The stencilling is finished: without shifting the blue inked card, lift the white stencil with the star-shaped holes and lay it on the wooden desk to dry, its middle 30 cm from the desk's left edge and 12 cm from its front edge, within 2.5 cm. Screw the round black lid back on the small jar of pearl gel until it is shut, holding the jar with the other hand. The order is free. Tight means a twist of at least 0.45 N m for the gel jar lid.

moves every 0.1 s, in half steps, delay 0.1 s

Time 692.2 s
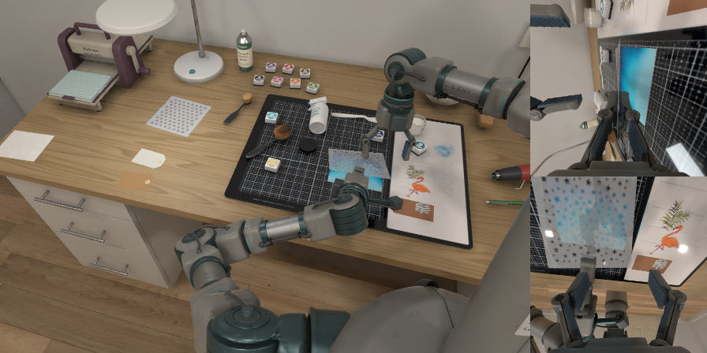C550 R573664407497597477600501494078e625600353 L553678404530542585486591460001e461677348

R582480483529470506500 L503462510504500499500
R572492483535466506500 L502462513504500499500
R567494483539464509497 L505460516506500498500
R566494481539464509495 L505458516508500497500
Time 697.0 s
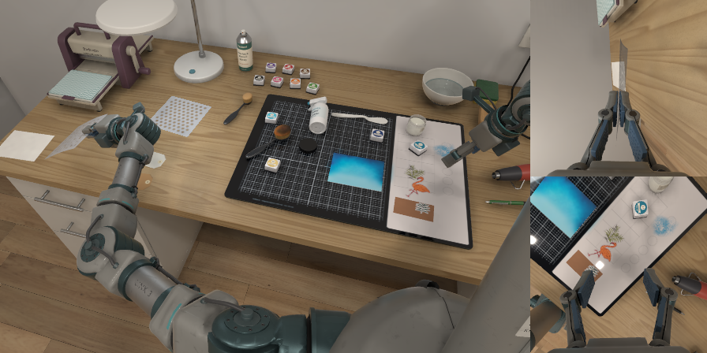C550 R606660399483594529586500550071e670600324 L378676436417540540536592483001e425656333

L522560493
L521552494498500497500
L516538495e511510504
L511526494
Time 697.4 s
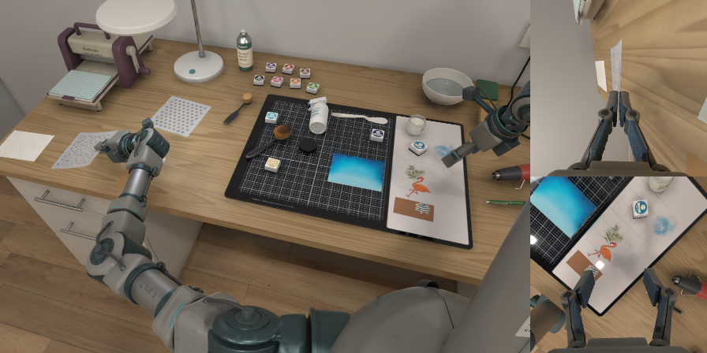C550 R606660399483594529586500550071e670600324 L382688435418542538538591481001e427660333

L506514495502500499520
L505500496
L502488499500500500500
hold
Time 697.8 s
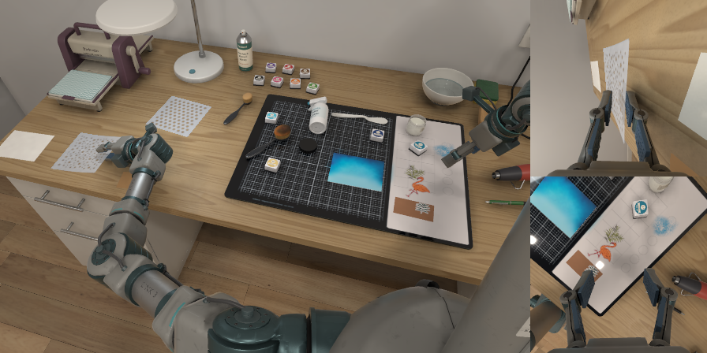C550 R606660399483594529586500550071e670600324 L382690434418542539538591482022e427660333

hold
hold
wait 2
L503492498
hold
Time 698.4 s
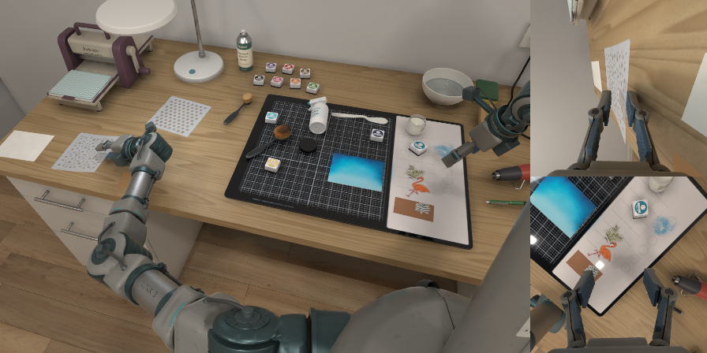C550 R606660399483594529586500550071e670600324 L383689435418542539538591482022e427660333

L503494498
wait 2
R490496503500490507500 L514492492
R476496511502478513500 L526490485500500500505
R466498515504472519500 L539482478499500498500
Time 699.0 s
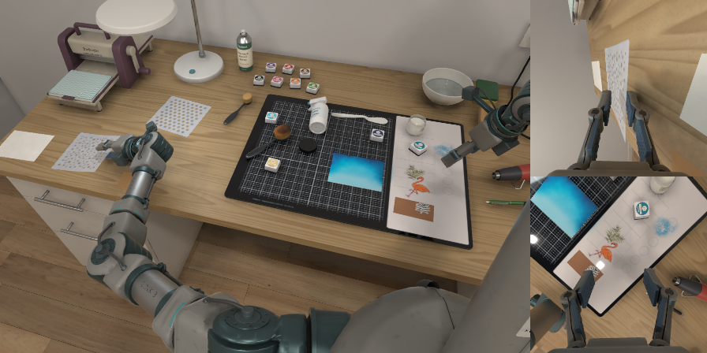C550 R604660400478593529583503555071e670602325 L385689434418542539538591482022e426660332

R460498520505466524500 L549470476499500496518
R457498519505464524500 L558454471497500490500
R457498519506466525500 L566442468496498485525
R457496519509466526500 L578438461496494475500
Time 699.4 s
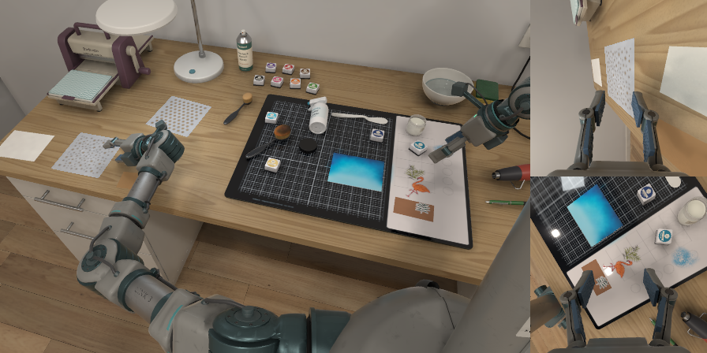C550 R595660405456587523565513575071e669609330 L396682428421547538543588480042e423658328

R459496518509466526500 L591442455498488464522
R459496518512468526500 L606456448498482454500
R459498518513468528500 L617472445499478448500e523508528
R457498520513470528500 L620482443498474444500e519496528
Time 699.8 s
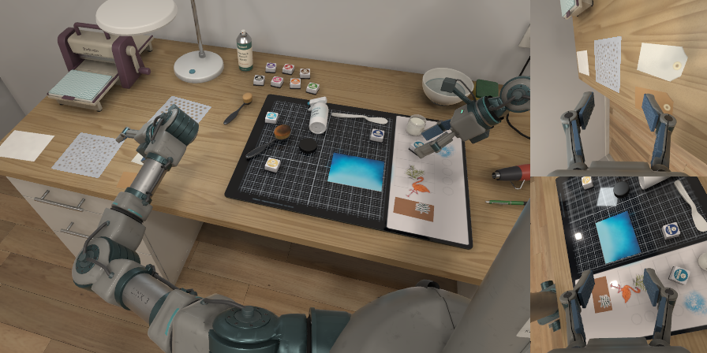C550 R585660409435575515541518589071e666619336 L417672418434569530568572485069e424658331

R457498519515472526500 L623490443497472442500e496452521
R456498521516472528500 L623494441494470445500e482422513
R456498521516474528500 L619492436491468447500e488434511
R454500519518476527500 L621490437489468448500e501460514
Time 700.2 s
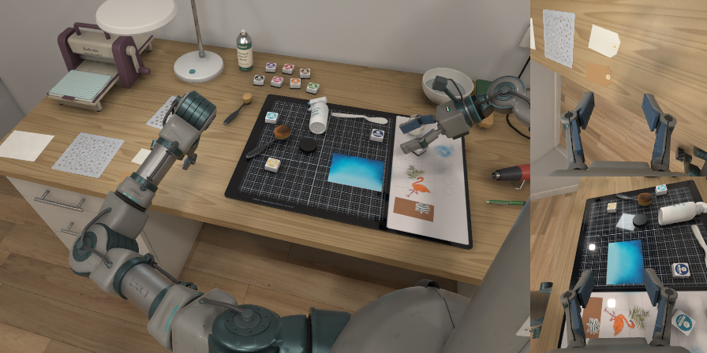C550 R575660415419558505516514598071e659630343 L443670406461591518592539501070e422645333

R456500518516478525500 L615488444487470452500e506474515
R459498518515482524500 L606484451486474458500e506472515
R462500516513486520500 L591482457488478467500e504470512
R470500513509490516500 L568484467491484474500e500472507
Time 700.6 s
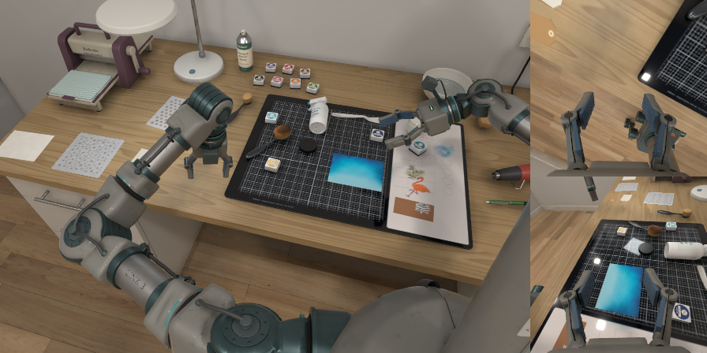C550 R565660419409542497499504600071e648638348 L467668394489599504598510520069e422639335

R479498508508492511500 L548486477494490482500e502482506
R490498503 L526492485496494491500e505494506
L511494494e504498505
hold
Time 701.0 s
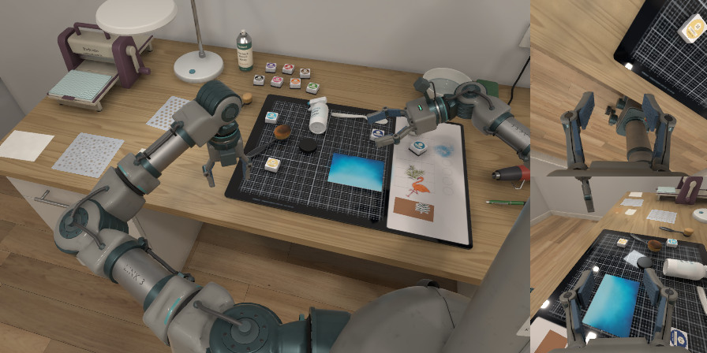C550 R561661421407536494494499600071e644641350 L475666390499600500597501526069e422636335

hold
hold
hold
R503496498
hold
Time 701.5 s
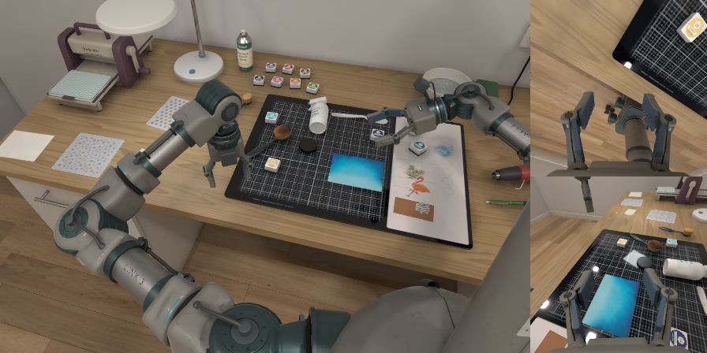C550 R561661421407536495494500600071e645641350 L475666390500600500597501526070e422636335

R503496498
hold
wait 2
B503500498
B513497491
